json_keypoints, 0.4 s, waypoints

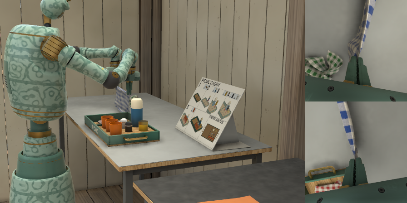R 505 -26 148, 0 11 -99, 100 2 0, 2. L 503 219 149, 0 -14 -99, -100 -1 1, 2. Base. Camera -256 -2318 556, 36 91 -19, 93 -37 0
{"right": {"points": [504.2, -39.7, 266.9, 493.6, -26.6, 147.6, 515.6, -26.3, 147.7]}, "left": {"points": [503.2, 235.8, 267.4, 491.7, 218.6, 148.7, 513.9, 218.9, 148.5]}, "base": [0.0, 0.0, 0.000]}

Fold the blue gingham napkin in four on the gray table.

{"right": {"points": [496.8, -39.2, 255.7, 490.7, -26.6, 136.1, 511.5, -26.2, 136.9]}, "left": {"points": [495.0, 235.9, 254.7, 487.7, 218.5, 135.7, 509.3, 218.9, 136.3]}, "base": [0.0, 0.1, 0.000]}
